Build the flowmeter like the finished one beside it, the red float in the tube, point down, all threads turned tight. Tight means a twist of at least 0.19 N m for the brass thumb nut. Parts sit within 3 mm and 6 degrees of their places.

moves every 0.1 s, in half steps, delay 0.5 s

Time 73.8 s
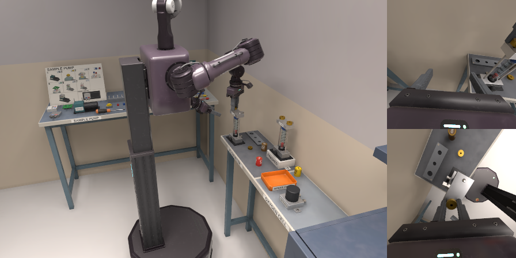C527 R551654603500600500431500428025e554560533 L529671632582550529534500406091e449618678

R499502498500608500507
R499502498500602500500e506520501
R499502498500562500500e499502504
R499502498500512500500e495490505
R499498498500456500500
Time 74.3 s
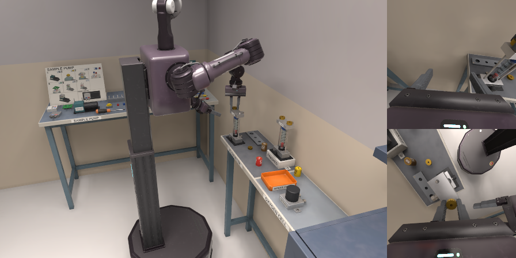C527 R551654603500600500402500521025e554560533 L529671632582550529534500406091e449618678

R499496498500414500500e488474507
R499496498500396500500
R499496498500392500500
R499496498500394500500
R499498496500394500500
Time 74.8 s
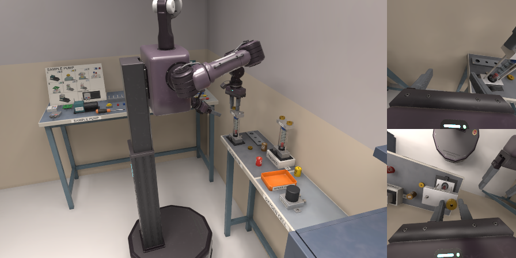C527 R552655603500600500436500577032e554562533 L529671632581550529534500406091e449618678

R499498496502392500500
R499498498502392500500e479470509
R499498498500394500500
R497498497500394500500
R497500497500394500500
